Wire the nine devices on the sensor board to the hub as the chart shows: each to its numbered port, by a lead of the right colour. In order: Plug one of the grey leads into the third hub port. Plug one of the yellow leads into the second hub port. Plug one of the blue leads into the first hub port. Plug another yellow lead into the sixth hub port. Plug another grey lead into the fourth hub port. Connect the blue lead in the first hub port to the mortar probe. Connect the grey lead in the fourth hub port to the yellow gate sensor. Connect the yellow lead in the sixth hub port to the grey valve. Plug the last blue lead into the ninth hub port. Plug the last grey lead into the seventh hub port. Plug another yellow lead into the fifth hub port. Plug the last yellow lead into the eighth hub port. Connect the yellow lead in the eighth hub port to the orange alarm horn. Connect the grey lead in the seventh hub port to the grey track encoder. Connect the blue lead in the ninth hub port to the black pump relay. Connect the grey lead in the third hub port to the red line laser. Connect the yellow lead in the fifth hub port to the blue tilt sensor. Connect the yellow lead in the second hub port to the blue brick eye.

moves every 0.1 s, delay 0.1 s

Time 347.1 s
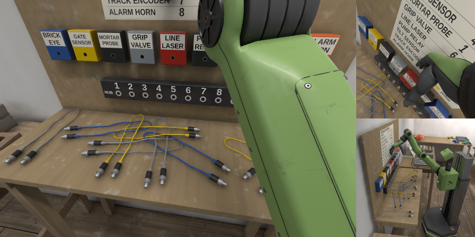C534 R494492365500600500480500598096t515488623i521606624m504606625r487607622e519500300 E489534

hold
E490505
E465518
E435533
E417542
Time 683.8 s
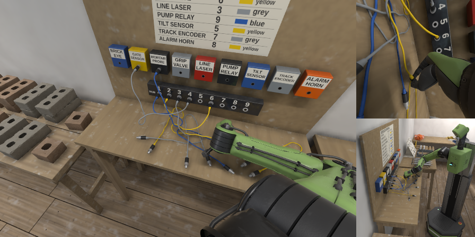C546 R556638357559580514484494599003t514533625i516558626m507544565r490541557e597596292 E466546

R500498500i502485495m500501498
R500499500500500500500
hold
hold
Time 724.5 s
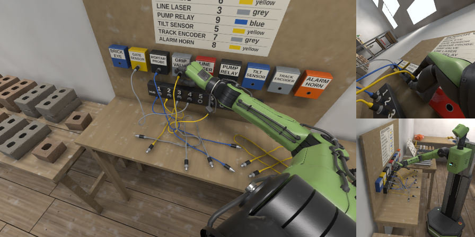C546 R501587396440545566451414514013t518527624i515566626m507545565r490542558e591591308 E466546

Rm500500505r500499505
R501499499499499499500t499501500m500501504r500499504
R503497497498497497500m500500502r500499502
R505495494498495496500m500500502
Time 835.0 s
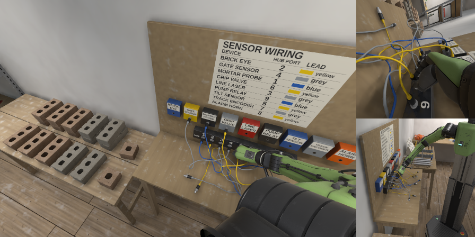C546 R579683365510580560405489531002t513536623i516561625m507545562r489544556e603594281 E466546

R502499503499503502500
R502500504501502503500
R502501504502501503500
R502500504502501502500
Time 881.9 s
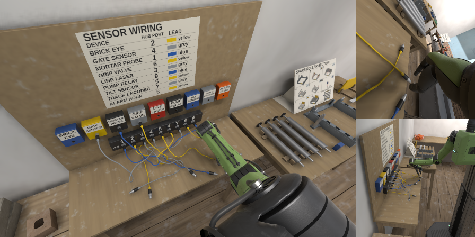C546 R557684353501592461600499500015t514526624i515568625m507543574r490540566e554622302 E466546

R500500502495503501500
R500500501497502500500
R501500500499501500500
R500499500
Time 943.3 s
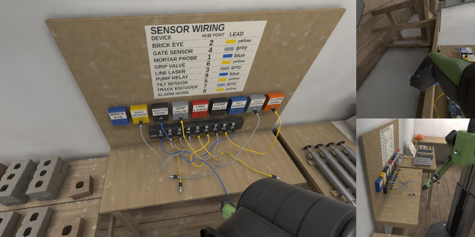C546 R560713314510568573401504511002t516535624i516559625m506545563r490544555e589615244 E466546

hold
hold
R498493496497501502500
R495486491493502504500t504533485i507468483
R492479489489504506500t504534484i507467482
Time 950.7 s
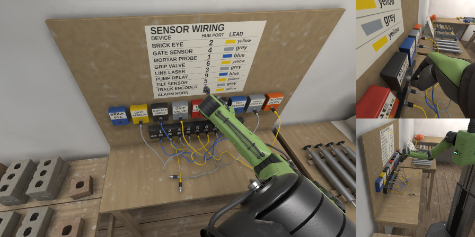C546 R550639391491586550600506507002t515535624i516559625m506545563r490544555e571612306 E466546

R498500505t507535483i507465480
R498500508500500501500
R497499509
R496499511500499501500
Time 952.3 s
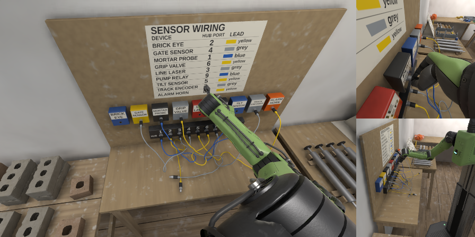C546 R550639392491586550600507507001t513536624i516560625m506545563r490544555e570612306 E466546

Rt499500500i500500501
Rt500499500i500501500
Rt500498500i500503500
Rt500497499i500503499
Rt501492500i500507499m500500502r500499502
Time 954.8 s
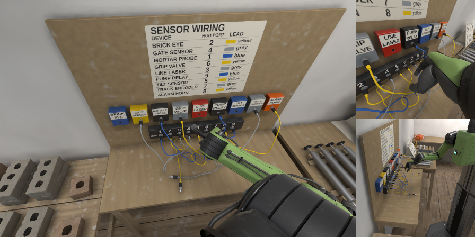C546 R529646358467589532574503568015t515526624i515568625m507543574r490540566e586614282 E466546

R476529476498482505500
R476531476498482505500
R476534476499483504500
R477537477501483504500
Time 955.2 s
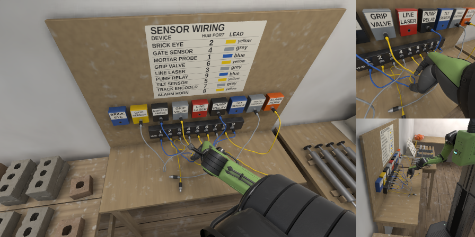C546 R518659347454587519553510584015t515526624i515568625m507543574r490540566e585619270 E466546

R479539480503484504500
R481539484504485504500
R484537489505488503500
R489533493505490502500
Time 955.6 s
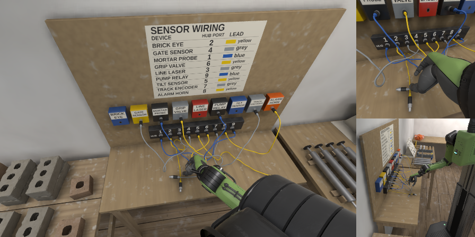C546 R508675338446584509530509595015t515526624i515568625m507543574r490540566e578625256 E466546

R492527496505493501500
R495521499504495501500
R497514500503497500500
hold
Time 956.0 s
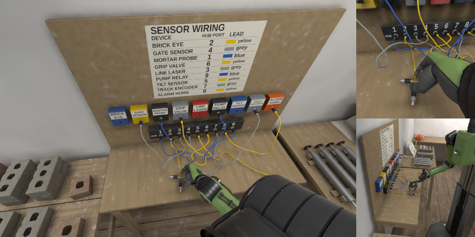C546 R505687336443582509519502598015t515526624i515568625m507543574r490540566e572628252 E466546

hold
hold
hold
R492503507
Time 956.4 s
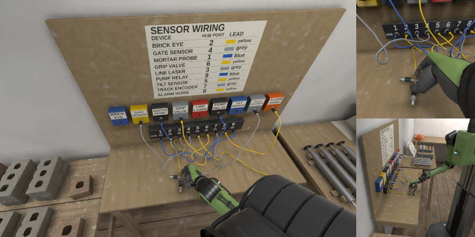C546 R504688336443582509518501598015t515526624i515568625m507543574r490540566e571628251 E466546

R485507512501501501500
R485512511
R489517506499500500500
R494516502
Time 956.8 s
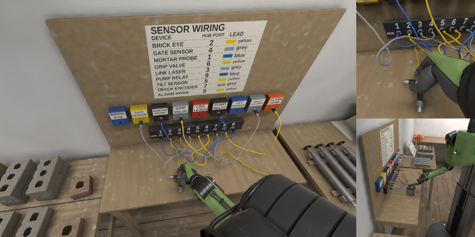C546 R499692340443581510519501598015t515526624i515568625m507543574r490540566e565631253 E466546

R497512501
hold
R499502500
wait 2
Rt500504500i500495500
hold
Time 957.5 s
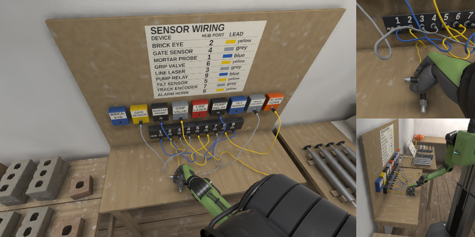C546 R498696341443581510519501598015t515526624i515568625m507543574r490540566e561633255 E466546

Rt500504500i500495500
R500502499t500504500i500494500
Rt500504500i500494500
Rt500504500i501493500
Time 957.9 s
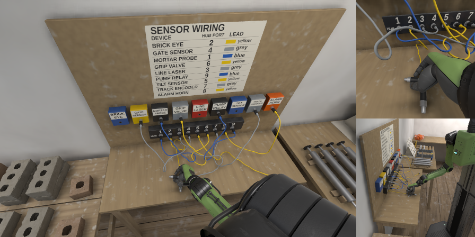C546 R498696341443581510518501598008t515530624i515564626m507543574r490540566e561633255 E466546

Rt500504500i501493499
Rt500504499i501493498
Rt501515495i502484494m500500498r500500498
Rt502525490i504475489m500500497r500500497
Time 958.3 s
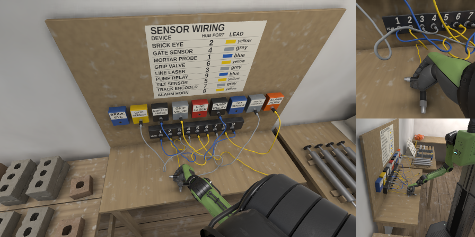C546 R498696341443581510519501598004t515532625i516560626m507543574r490540566e561633255 E466546

R500499499t503527488i505473487m500500497
R500495499t503528488i505472486m500500497r500500497
R500490500t503524491i503474489m500500497r500500497
R500487500t502515495i502482493m500500497
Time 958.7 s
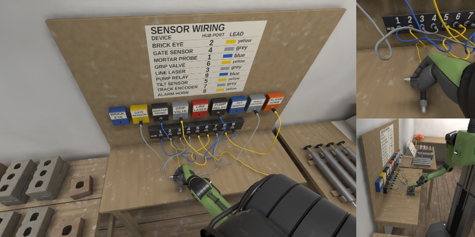C546 R498696340443582509519502598001t515534624i517559626m507543570r490540563e561633254 E466546

R500487500t502512496i502486495m500500497r500500497
R500488500500500500500m500500497
R500492500m500500497r500501497
Rm500500497
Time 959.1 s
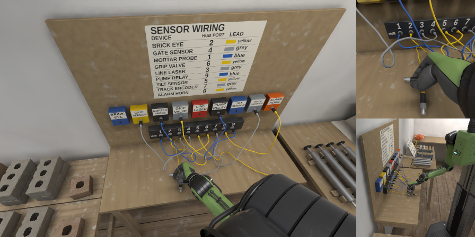C546 R498690340443582510519501598003t515533624i516558626m507544567r490540559e563632254 E466546

R500499500
Rm500501498r500501498
hold
hold
R501488498498502501500t502516495i502484494r500501500
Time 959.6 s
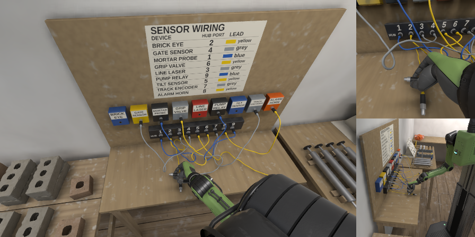C546 R498689340443582510519501598003t515533624i517558626m507544563r490542556e564632254 E466546

R503474498496505502500t502517495i502483494
R506462499494509503500
R509455500493512504500t503521493i503480492
R511456502492515503500t504524490i505476489
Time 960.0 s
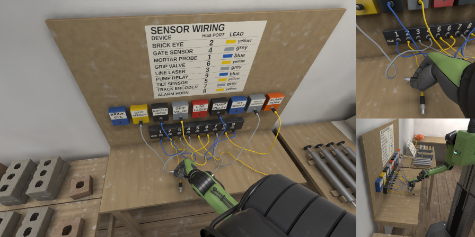C546 R499679340442581510526507596003t515533624i516558626m507545563r490543556e568630254 E466546

R512460506493517503500t504527488i506473487
R513466511494518503500t504531486i506470485
R514472515495518502500t504533484i507467482
R515476518497518501500t504535483i507466481
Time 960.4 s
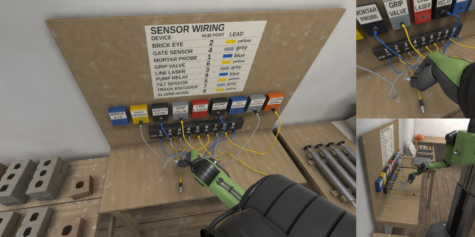C546 R505660344441579518551520584002t516534624i516558626m507545563r490543556e575626264 E466546

R516479521498518501500
R516481523498519501500
R516482524498519501500t504532485i506468483
R516483524499519501500t505533484i507467482
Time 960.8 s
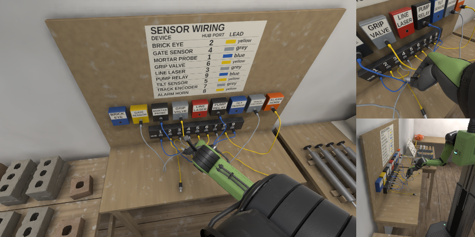C546 R511652352445579529569523568002t516534624i516558626m507545563r490543556e575625273 E466546

R516483524499519501500t504532485i506468483
R517483524500519501500t503524490i504476489m500501499r500501499
R517484523500519501500t502516495i503483494
R516485523499519501500
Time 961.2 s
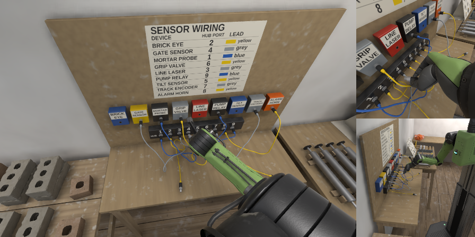C546 R518645363454578543585525545002t516534624i516558626m507545563r490543556e572624284 E466546

R515486522499518501500i502483493
R514487520500518502500t502517494
R513489517500517502500
R511491514499515502500
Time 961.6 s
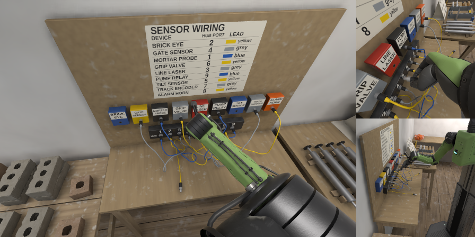C546 R525639372466578553594528520004t516533624i516558626m507546562r490544555e567622294 E466546

R508494512499513502500
R503500513499507502500
R500505515
R499504510
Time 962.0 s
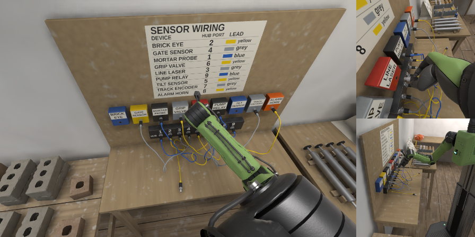C546 R528637379473577557595531502003t516534624i516559626m507546562r490544555e562620300 E466546

hold
hold
hold
hold
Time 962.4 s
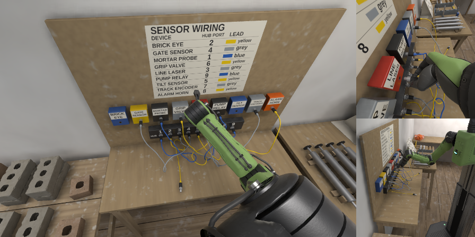C546 R528638381473577557595531502003t516534624i516559626m507546562r490544555e561620301 E466546

R500500500
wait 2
R500501503499499499500
R500502507498498498500
R499501509
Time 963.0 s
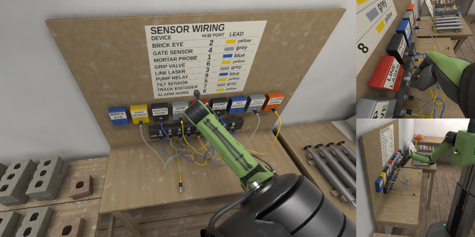C546 R528639382473578556595530503003t516534624i516559626m507546562r490544555e561620302 E466546

R499500508
R499500506500500500500
R499499505
R499499505
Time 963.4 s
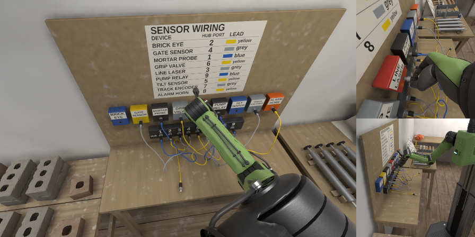C546 R528639385473579555595530504003t516534624i516559626m507546562r490544555e559619304 E466546

R498500505500500501500
hold
Rt504520493i503479492m500500501r500499501
R499499502500500500500t505523491i504476490
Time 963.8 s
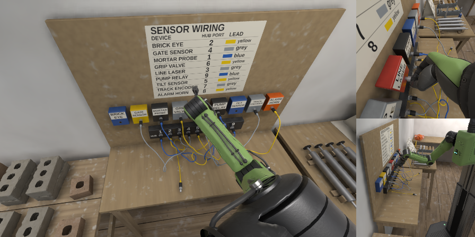C546 R528639387472579555595531504003t515534624i516559626m507546562r490544555e558619305 E466546

Rt505527488i505473487
Rt505530487i506469485
R500500503t506535482i508464480
R499499505
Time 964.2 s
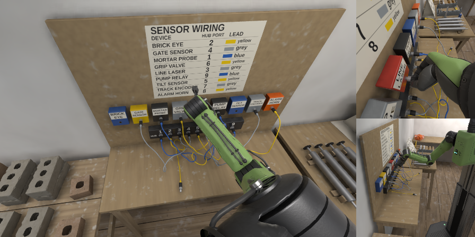C546 R527639387473579555595531504002t515535624i516559626m507545563r490543556e558619305 E466546

R498498508
R497498510500500501500
R496499511
R496499512
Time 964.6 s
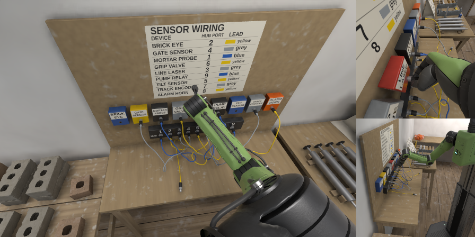C545 R527638389472579554595531503002t514536623i516559626m507545563r490543556e556619307 E466546

R497499511
R497499509
Rt509532484
R499499505
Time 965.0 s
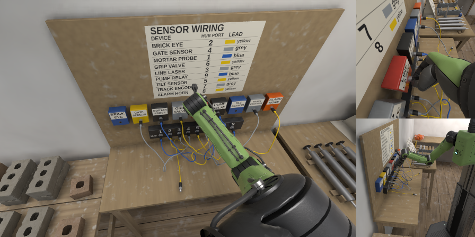C545 R527638390472579554595531503001t513537623i515560626m507546563r490543556e555619308 E466546

R500500502
R501500500
R501499498501500499500
hold
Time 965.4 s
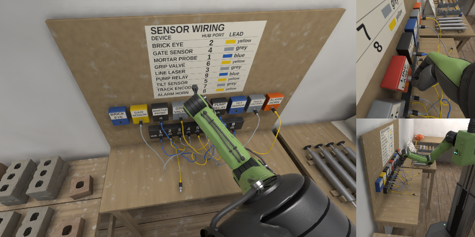C546 R527639389472579555595531503002t515536623i515560626m507546563r490543556e557619306 E466546

hold
R500499499t506526489i506471486
Rt502509497i502489497
Rt500499500i500501500
R500499499500500500500t500498500i500502500
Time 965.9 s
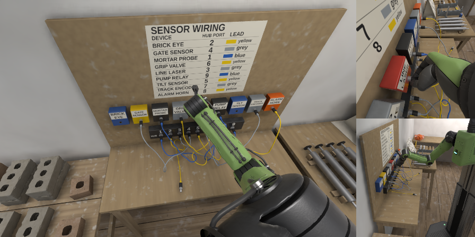C546 R528638388472579555595531503003t515535624i516560626m507546563r490543556e557619305 E466546

Rt500498500i499503500
Rt500497499i499504499
Rt500492500i499507499m500498503r500498504
Rt500494500i500505499m500499504r500497506
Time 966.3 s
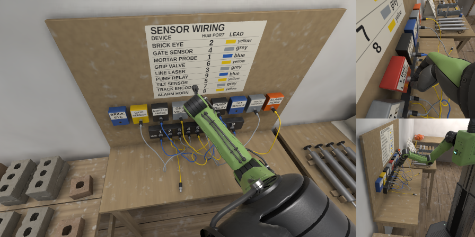C546 R527638388472579555595531504007t515532624i515563626m507546563r490543556e557619305 E466546

Rt500496501i500503500m500500506r500497507
Rm500500504r500499506
R500499499m500498505
R502493494500500499500m499499505
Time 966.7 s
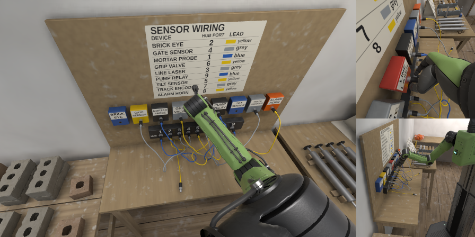C546 R527638388472579555595531503016t515526624i515569625m507544569r490540564e557619305 E466546

R505487487501500498500m499499504
R506486477501497496500r500500501
R506488468501493494500m500501501
R504497461499489493500m500501501
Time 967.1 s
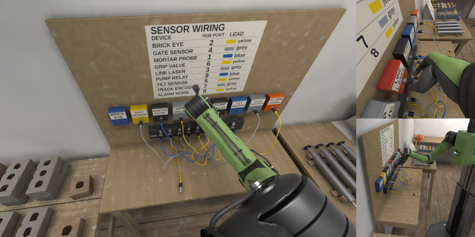C546 R529634383474579556596527505015t515526624i515569625m506543573r490540565e561618303 E466546

R502507458497486493500
R501514456496486493500
R502517456494487494500
R501518456493489495500
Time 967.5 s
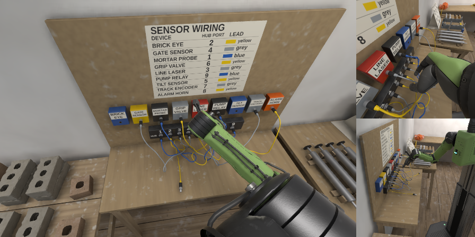C546 R531636364473583548596517523015t515526624i515569625m506543574r490540566e573619293 E466546

R501519457492489496500
R501520457490490496500
R502520457489491496500
R502520458489491497500
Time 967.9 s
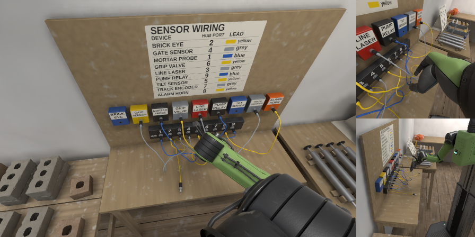C546 R532644345472590534592514537015t515526624i515569625m506543574r490540566e580620280 E466546

R502519459489492497500
R503517462490493498500
R503515466491494498500
R502512472491495498500
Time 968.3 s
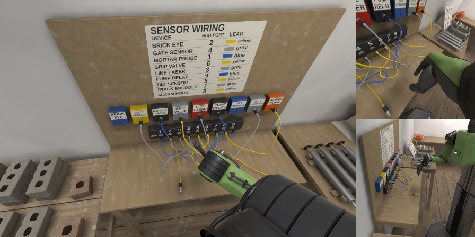C546 R534653325474595514587517546015t515526624i515569625m506543574r490540566e585620265 E466546

R501509478493496498500
R500506488496498499500
R500502496499499500500
hold
